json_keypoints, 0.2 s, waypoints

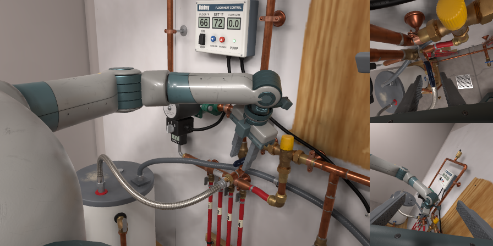R 560 -120 1454, 26 96 -13, 91 -20 37, 128. L 759 285 1085, 20 39 -90, -9 -90 -42, 45. Camera 66 -263 1484, 63 71 -32, 75 -66 1
{"right": {"points": [529.0, -234.4, 1469.0, 493.3, -104.8, 1426.6, 627.5, -134.3, 1481.4]}, "left": {"points": [734.9, 237.4, 1192.2, 756.4, 255.5, 1071.2, 762.4, 313.9, 1098.2]}}

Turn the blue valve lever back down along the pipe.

{"right": {"points": [528.8, -235.1, 1469.4, 493.1, -105.5, 1426.9, 627.3, -135.0, 1481.9]}, "left": {"points": [738.0, 244.7, 1175.6, 761.3, 279.1, 1062.1, 763.9, 305.0, 1074.1]}}
